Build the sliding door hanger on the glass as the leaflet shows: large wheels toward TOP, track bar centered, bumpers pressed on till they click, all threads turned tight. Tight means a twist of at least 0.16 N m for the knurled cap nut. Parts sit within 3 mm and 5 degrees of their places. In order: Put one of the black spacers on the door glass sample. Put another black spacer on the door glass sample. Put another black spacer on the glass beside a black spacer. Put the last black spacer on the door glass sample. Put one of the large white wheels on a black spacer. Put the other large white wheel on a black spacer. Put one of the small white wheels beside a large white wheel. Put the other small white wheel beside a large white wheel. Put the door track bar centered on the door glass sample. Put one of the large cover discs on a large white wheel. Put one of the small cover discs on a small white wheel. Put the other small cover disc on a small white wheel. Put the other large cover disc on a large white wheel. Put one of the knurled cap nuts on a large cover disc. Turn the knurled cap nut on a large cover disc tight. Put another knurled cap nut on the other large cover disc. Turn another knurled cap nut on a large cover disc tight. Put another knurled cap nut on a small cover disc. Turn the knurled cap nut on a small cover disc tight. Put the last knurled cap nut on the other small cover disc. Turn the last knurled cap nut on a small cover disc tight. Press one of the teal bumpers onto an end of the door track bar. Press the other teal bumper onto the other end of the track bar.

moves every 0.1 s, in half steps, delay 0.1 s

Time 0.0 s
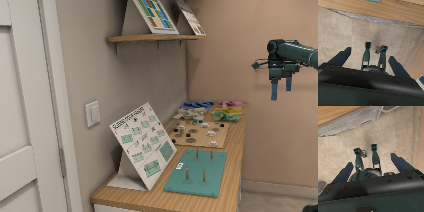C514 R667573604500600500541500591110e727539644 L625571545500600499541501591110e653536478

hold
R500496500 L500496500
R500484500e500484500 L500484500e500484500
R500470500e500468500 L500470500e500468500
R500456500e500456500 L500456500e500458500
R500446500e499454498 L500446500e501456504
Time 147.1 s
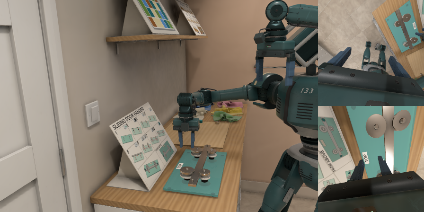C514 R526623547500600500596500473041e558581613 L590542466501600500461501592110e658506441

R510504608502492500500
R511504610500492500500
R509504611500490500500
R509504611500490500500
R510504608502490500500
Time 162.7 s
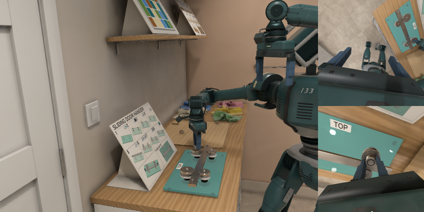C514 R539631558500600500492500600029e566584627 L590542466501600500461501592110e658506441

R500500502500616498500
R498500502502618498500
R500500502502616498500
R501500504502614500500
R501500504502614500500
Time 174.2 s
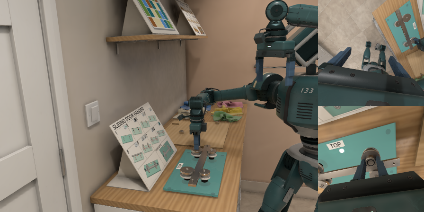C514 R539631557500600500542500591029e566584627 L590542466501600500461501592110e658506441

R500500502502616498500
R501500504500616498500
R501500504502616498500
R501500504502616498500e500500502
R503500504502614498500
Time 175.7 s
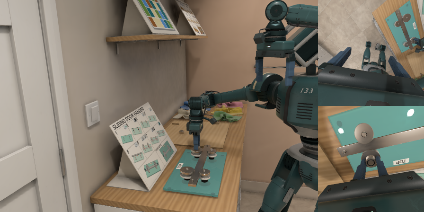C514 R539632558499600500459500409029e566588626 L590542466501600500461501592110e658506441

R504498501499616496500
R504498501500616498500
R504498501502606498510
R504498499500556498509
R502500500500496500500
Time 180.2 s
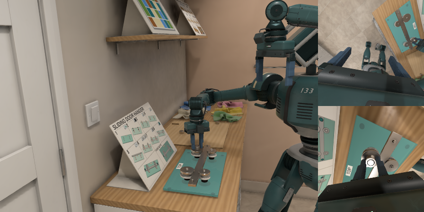C514 R539632557500600500600500507029e566585627 L590542466501600500461501592110e658506441

R503498505502616498500
R503498505502616498500
R503498505501616496500
R505498503499616496500
R505498503499616496500
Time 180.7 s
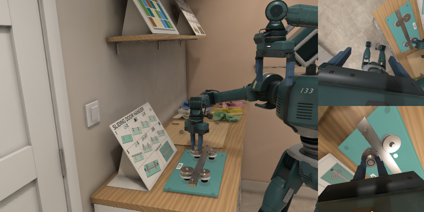C514 R539632557499600500556501417029e566587626 L590542466501600500461501592110e658506441

R505498503499614496500
R505498503499614496500
R505498503499614496500e500498500
R505498503500616498500
R504498501500616498500
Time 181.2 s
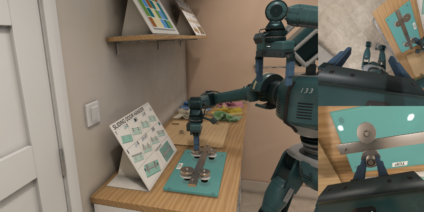C514 R539632558500600500467500406029e566588626 L590542466501600500461501592110e658506441

R504498501500616498500
R504498501499608496500
R504498499500568498500
R504498499500526498500
hold
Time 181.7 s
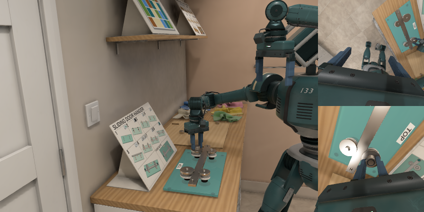C514 R539632558500600500408500460029e567589626 L590542466501600500461501592110e658506441

hold
R504498499500488500510
R504498499500468500509
R502498500500434500500
R500500500500404500500
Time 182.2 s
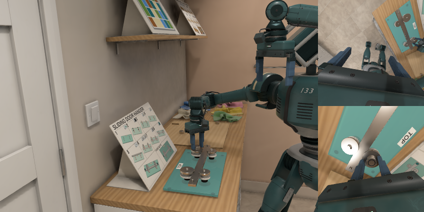C514 R540631558500600500420500440038e567589626 L591542466501600500461501592110e658506441

R498500500500390500500
R500500500500386502500
R500500500500384502500
R500500500500392500482
R500500500500444500500
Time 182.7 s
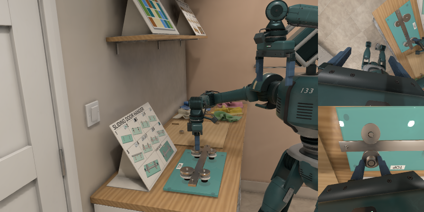C514 R539632558500600501499501400038e566588626 L590542466501600500461501592110e658506441

R500500500498504500500
R500500500500562500500
R500500500500596498500e500498500
R500500500500610498500
R500500502500614500500
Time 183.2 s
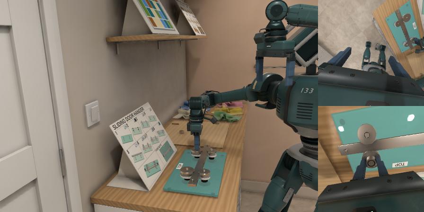C514 R539632557500600500466500406030e566588626 L590542466501600500461501592110e658506441

R498500502502616500500
R501500504502610498500
R499500504500572498500
hold
hold
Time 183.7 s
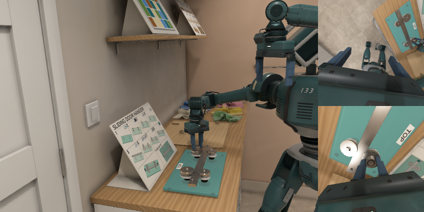C514 R539632557500600500408500460030e567589626 L590542466501600500461501592110e658506441

R503500504502502500500
hold
hold
R503500504502544500500
R501500504502580498500
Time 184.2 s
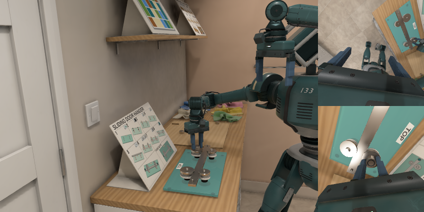C514 R539632557500600500407500463029e567589626 L590542466501600500461501592110e658506441

R502500502500564498500
R502500502500528500500
hold
hold
R502500502502500500511
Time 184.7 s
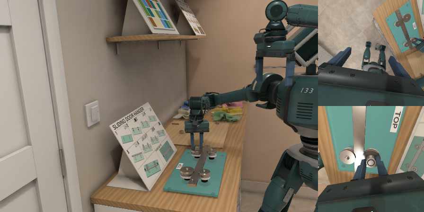C514 R539632558500600500400500499029e567590626 L590542466501600500461501592110e658506441

hold
hold
hold
R500498500
R500484500
R499468504
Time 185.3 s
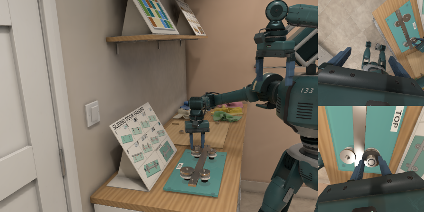C514 R539631558500600501400500499040e567590626 L590542466501600500461501592110e658506441

R497456517500492500500
R496458538500482500500
R492476567500464500500
R489496592500448500500
R487508605500432500500
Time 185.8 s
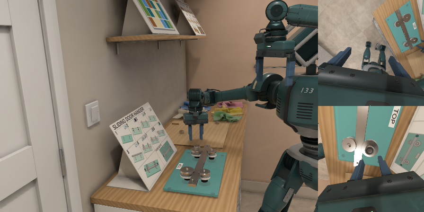C514 R538623568500600501402500481040e572584635 L590542466501600500461501592110e658506441

R488508607500422500500
R487508605500414500500
R487508605500408502500
R486508607500402502500
R486508607500398502500
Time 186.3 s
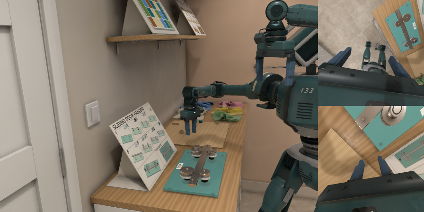C514 R536625593500600500434500425040e585577649 L590542466501600500461501592110e658506441

R486508607500396502500
R488508607500394502500
R488508607500396502500
R486508607502400502500
R486508607502404502500e527486513
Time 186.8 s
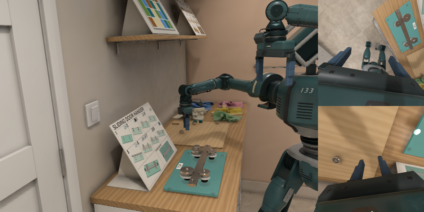C514 R533627624500600500530500405040e601567658 L590542466501600500461501592110e658506441

R487508605500408502500
R487506603500416502500
R488508597502424502500
R491506573502436502500
R494504550500448500500
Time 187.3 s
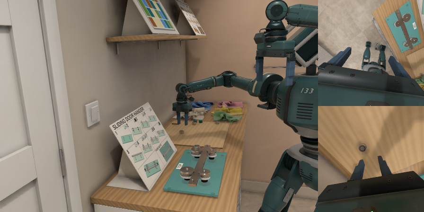C514 R531629649500600500584500446040e604565659 L591542466501600500461501592110e658506441

R497502525500468500500
hold
R500500500
hold
R500502500
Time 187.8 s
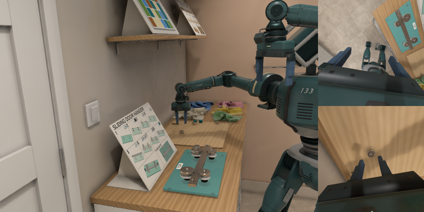C514 R530629656500600500595500468040e604565659 L590542466501600500461501592110e658506441

R500514500
R500530498
R498550498
R498560498
R500556498
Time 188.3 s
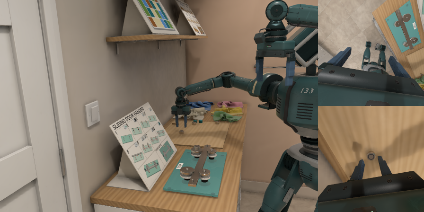C514 R530638656500600500595500468040e602566658 L590542466501600500461501592110e658506441

R500542500
R500524502
R500510500
hold
hold
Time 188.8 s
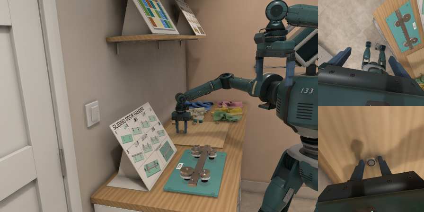C514 R530644655500600500595500468040e601567658 L590542466501600500461501592110e658506441

R500500500
hold
R500500500500500500480
hold
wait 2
R500498500
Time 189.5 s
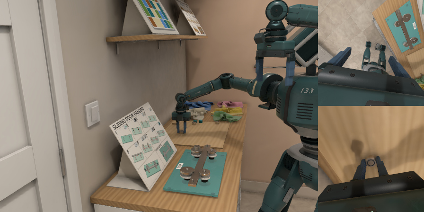C514 R530644655500600500595500468029e601567658 L590542466501600500461501592110e658506441

R500484500
R500466498
R500446490
R499438476
R497452446500494500500
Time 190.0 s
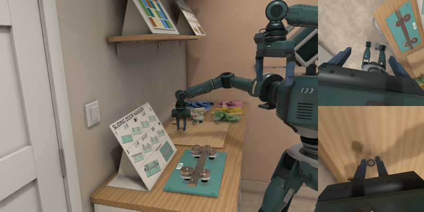C514 R530638655500600500595500468029e602566658 L590542466501600500461501592110e658506441

R497472417500488500500
R495484399500478500500
R496488393500472500500
R496490393500464500500
R496490393500456500500
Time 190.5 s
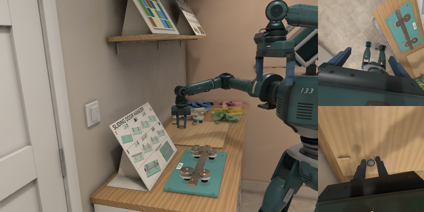C514 R528630634500600501598500482029e599568657 L590542466501600500461501592110e658506441

R494488393500448500500
R494488393500444500500
R496490393500440500500e445532461
R496490393500436500500e441526453
R496488393500432500500
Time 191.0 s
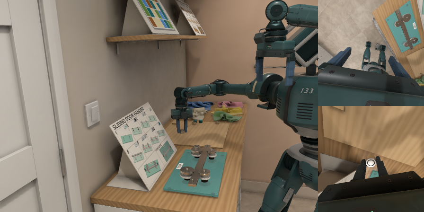C514 R526628606500600501596500528029e586577650 L590542466501600500461501592110e658506441

R496490393500430500500
R494490393500428500500
R494490393498426500500
R494492393498426500500
R496494393500426500500
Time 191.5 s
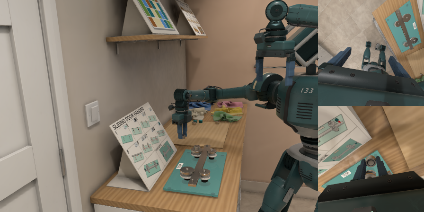C514 R524625577500600500560500580029e571584634 L590542466501600500461501592110e658506441

R496496393500428502500
R496498393500430502500
R496498393498432500500
R494498393498436500500
R494498393498440502500
